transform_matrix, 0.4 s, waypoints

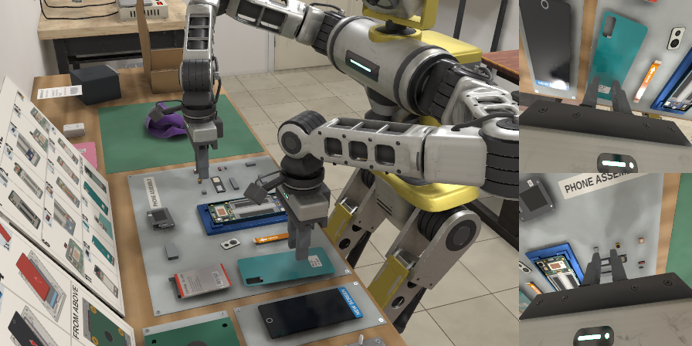R 427 -83 46, 0 1 -100, -10 -100 -1, 18. L 359 233 49, 0 0 -100, -9 -100 0, 23. Base. Camera 694 853 596, -34 -80 -50, -92 39 0
right matrix: 0.995 -0.097 0.003 0.427 -0.097 -0.995 0.007 -0.083 0.003 -0.008 -1.000 0.046; gripper: 0.018
left matrix: 0.996 -0.090 -0.002 0.359 -0.090 -0.996 -0.002 0.233 -0.002 0.003 -1.000 0.049; gripper: 0.023
base: 0.000 0.000 0.000

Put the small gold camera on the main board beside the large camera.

right matrix: 0.995 -0.097 0.000 0.425 -0.097 -0.995 0.002 -0.109 -0.001 -0.002 -1.000 0.040
left matrix: 0.997 -0.078 -0.001 0.359 -0.078 -0.997 -0.003 0.233 -0.001 0.003 -1.000 0.050
base: -0.001 0.000 0.000
